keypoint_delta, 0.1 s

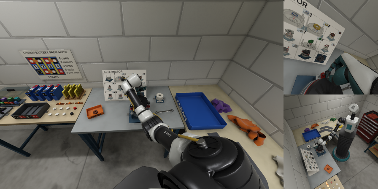R -22 552 642, -1 100 0, 37 0 93, 1, tips 14 35 124, 16 58 125, 7 44 67, -10 40 59, -21 40 53. Base. Head -37 41. Camera 733, 0 66 75, 100 0 0

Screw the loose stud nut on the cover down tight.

R499499499498500510507500493t502515495i502487495m500500498r500501498l500501498 B500500500
